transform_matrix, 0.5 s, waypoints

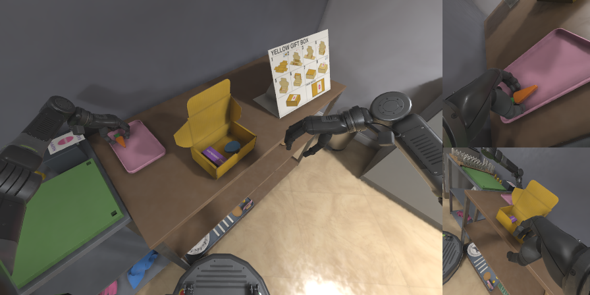R 425 -232 972, -8 30 -95, 32 91 26, 41, tips 15 19 125, 21 74 126, 4 75 125, -12 74 122, -27 77 110. L 587 434 839, 0 0 -100, -67 75 0, 40, tips 15 -19 124, 24 -75 125, 6 -74 125, -10 -40 66, -22 -39 60. Base. Head 0 49. Camera 84 1 1395, 63 0 -77, 1 -100 0
right matrix: -0.943 0.324 -0.080 0.425 0.287 0.910 0.300 -0.232 0.169 0.260 -0.951 0.972; gripper: 0.041; thumb: 0.015 0.019 0.125; index: 0.021 0.074 0.126; middle: 0.004 0.075 0.125; ring: -0.012 0.074 0.122; little: -0.027 0.077 0.110
left matrix: -0.745 -0.667 0.001 0.587 -0.667 0.745 -0.002 0.434 0.000 -0.002 -1.000 0.839; gripper: 0.040; thumb: 0.015 -0.019 0.124; index: 0.024 -0.075 0.125; middle: 0.006 -0.074 0.125; ring: -0.010 -0.040 0.066; little: -0.022 -0.039 0.060
base: 0.000 0.000 0.000
head: 0.006 0.854

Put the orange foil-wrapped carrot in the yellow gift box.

right matrix: -0.943 0.323 -0.080 0.425 0.286 0.910 0.300 -0.232 0.170 0.260 -0.950 0.972; thumb: 0.015 0.019 0.124; index: 0.021 0.075 0.126; middle: 0.004 0.076 0.125; ring: -0.012 0.075 0.122; little: -0.027 0.076 0.109
left matrix: -0.746 -0.666 0.000 0.586 -0.666 0.746 -0.001 0.435 0.001 0.000 -1.000 0.837; gripper: 0.027; thumb: 0.015 -0.026 0.124; index: 0.024 -0.068 0.125; middle: 0.006 -0.067 0.125; little: -0.021 -0.039 0.060
head: 0.004 0.852
